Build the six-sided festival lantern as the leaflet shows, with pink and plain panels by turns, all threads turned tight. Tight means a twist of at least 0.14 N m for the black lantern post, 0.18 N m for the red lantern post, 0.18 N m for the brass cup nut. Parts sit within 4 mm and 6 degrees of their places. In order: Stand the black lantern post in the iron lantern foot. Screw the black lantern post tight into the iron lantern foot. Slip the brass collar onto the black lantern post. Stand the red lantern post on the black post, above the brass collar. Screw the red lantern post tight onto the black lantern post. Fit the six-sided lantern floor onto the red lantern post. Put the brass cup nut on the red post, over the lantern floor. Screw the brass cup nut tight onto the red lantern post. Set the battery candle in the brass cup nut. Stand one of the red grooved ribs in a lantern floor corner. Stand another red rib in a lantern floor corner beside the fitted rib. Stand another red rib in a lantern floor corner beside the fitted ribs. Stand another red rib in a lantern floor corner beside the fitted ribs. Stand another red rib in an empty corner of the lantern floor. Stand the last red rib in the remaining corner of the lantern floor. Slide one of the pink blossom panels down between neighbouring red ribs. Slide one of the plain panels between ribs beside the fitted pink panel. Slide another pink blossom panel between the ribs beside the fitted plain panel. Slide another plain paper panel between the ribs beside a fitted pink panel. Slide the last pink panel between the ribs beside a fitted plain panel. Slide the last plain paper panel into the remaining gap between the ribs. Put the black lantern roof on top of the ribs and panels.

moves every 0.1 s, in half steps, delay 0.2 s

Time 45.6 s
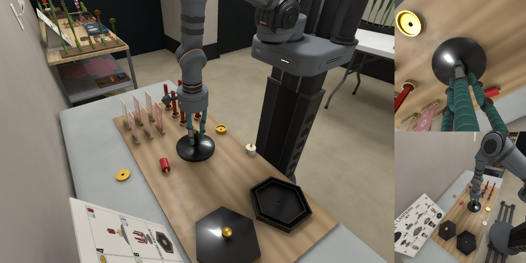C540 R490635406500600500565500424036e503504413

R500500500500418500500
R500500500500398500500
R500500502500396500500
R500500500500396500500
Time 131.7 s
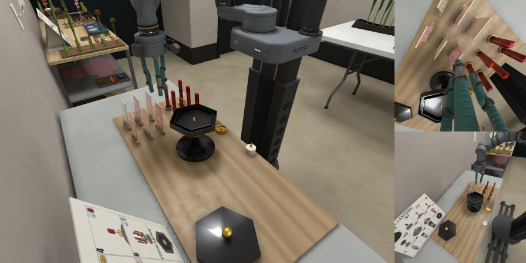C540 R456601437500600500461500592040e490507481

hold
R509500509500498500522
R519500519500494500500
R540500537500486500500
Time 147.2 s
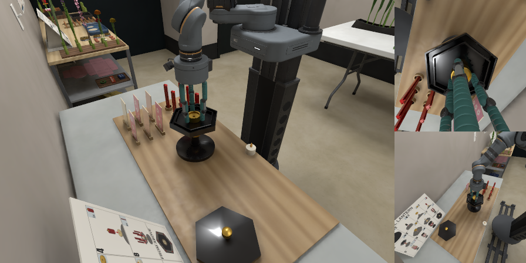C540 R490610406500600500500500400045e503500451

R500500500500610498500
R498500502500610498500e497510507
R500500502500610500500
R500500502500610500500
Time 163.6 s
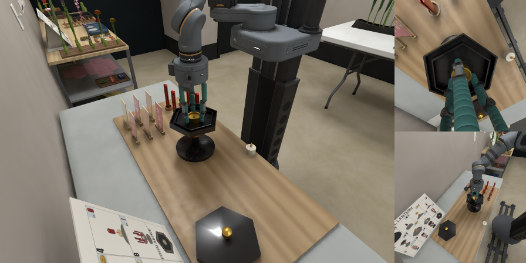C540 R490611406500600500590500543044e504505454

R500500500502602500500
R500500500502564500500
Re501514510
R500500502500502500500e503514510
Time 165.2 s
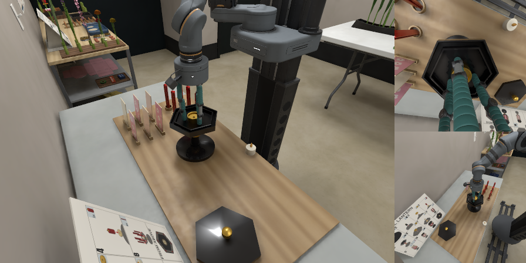C540 R490611406500600500596500528051e504507454

R500500500500390500500
R500500500500390500500
R500500500500390500500e498500500
R500500500500392500500
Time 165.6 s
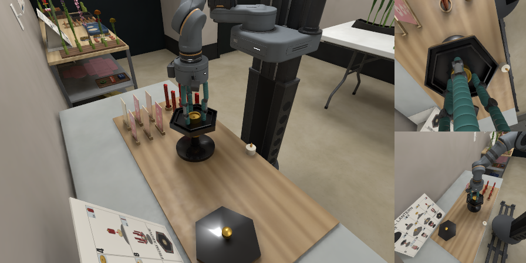C540 R490611406500600500546500589051e504505453

R500500500500392500500
R500502500500390500500
R498500498500390500500
R500498500500392500500
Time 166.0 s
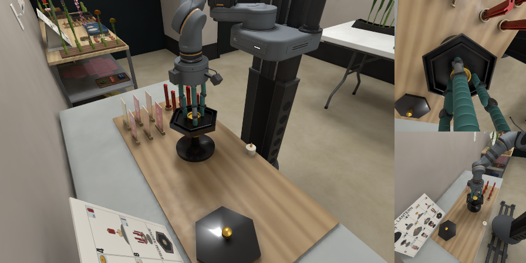C540 R490611406500600500467500594051e503504453

R500498500500392500500
R500500500500390500500e500498500
R500500500500390500500
R500500500500392500500
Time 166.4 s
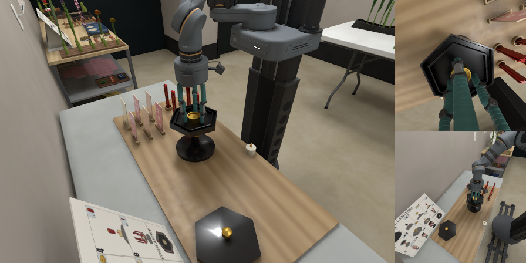C540 R490611406500600500409500541051e503503452

R500500500500392500500
R500502500500392500500
R500500500500390500500
R500500500500390500500e500498500
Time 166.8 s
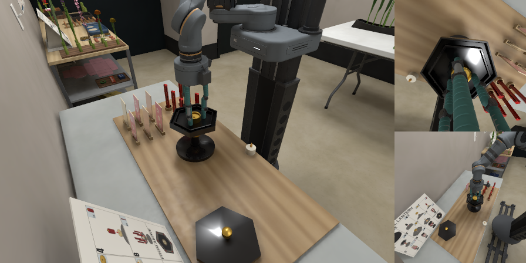C540 R490611406500600500407500462051e503502451

R500500500500392502500
R500500500500392502500
R500500500500390500500
R500500500500390500500
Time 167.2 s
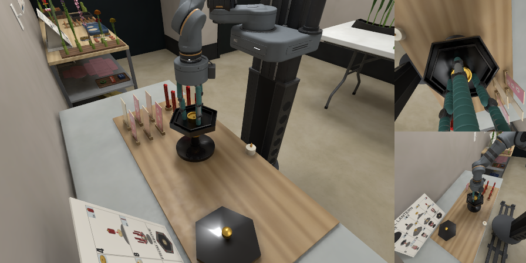C540 R490611406500600500464500407051e503501451

R500500500500398500500
R500500500500436500500
R500500500
hold
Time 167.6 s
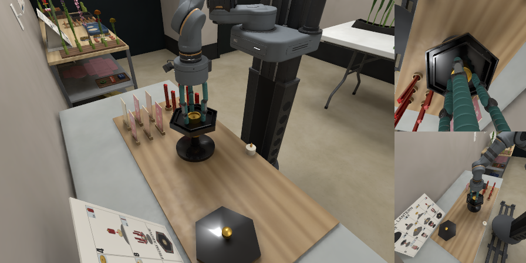C540 R490611406500600500528500404051e503500450

hold
R500500500500500500492
hold
hold
hold
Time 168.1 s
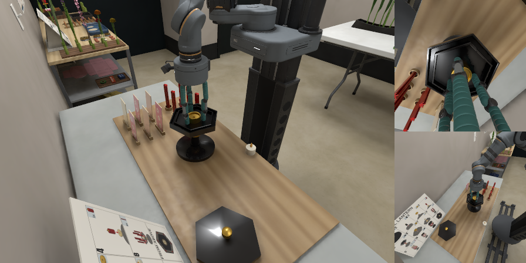C540 R490611406500600500532500405050e503500450

R500500500500524500500e501506506
R500500500500568500500
R500500500500600500497
R500500500500610500500
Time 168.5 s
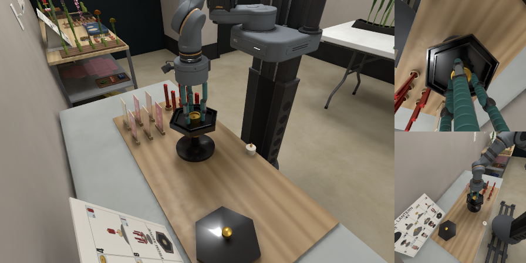C540 R490611406500600500519500402044e503501450

R500500500500610500500
R500500500500608500500
R498500500500610498500e497512507
R498500500500610498500
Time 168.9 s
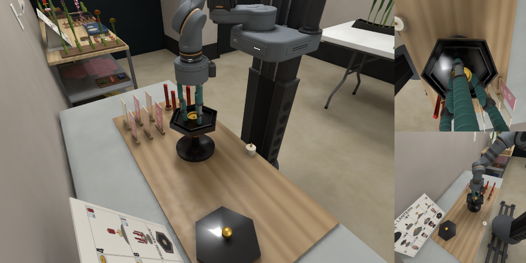C540 R490611406500600500442500418044e503501451

R500500502500610500500
R500500500500610500500
R500500500500610498500
R500500502500608498500
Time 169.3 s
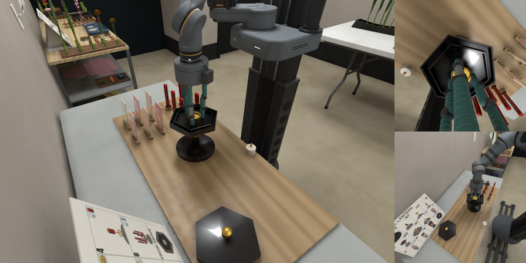C540 R490611406500600500401500486044e503502452

R500500502500608500500
R500500500500610500500
R500500500500610500500e501512506
R500500500500610498500
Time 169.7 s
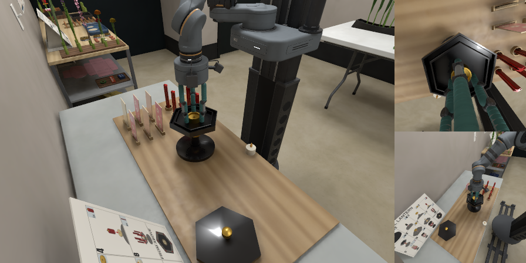C540 R490611406500600500422500562044e503503452

R500500502500610498500
R500500502500610500500
R500500502500610500500
R500500500500610500500
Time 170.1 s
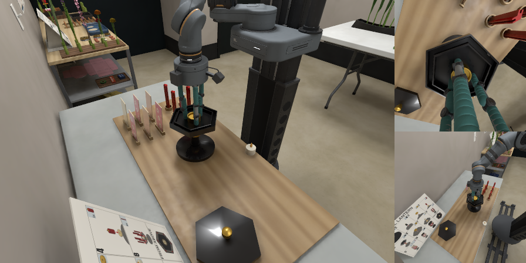C540 R490611406500600500492500600044e504505453

R500500500500610500500
R500500502500610498500
R500500502500610498500
R500500500502610500500
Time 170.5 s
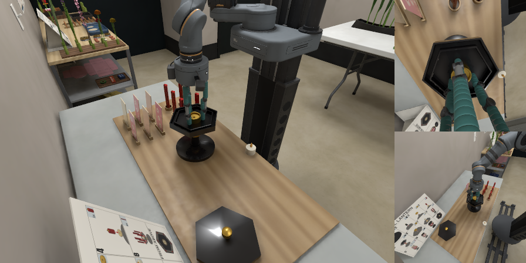C540 R490611406500600500567500574044e504505454

R500500500502610500500
R500500500500610500500
R500500502500588500500
R500500500500546500500
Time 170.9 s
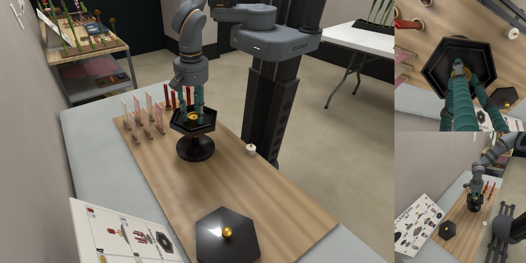C540 R490611406500600500600500503045e504506454

hold
hold
R500500500500506498510
R500500502500504500506
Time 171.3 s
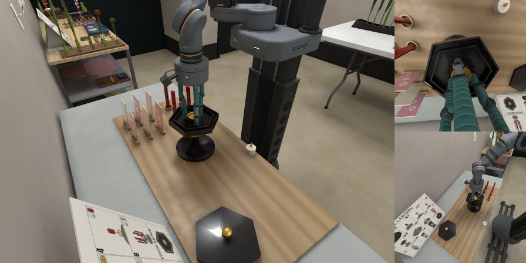C540 R490611406500600500597500476045e504506454

hold
Re503516506
R500500498
hold
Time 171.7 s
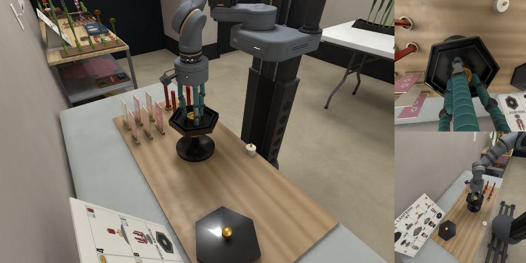C540 R490611406500600500597500474052e504507455

hold
R500488500500500498503
R504476499500498498500
R516460498500488500500e512480510
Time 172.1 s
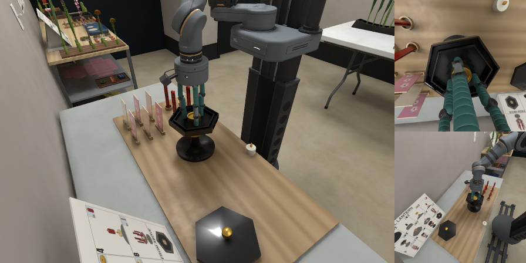C540 R490611406500600500596500474051e504507455

R534452497500476502500e524474509
R562462493500460500500e535476507
R583480490500450500500
R594498490502446500500
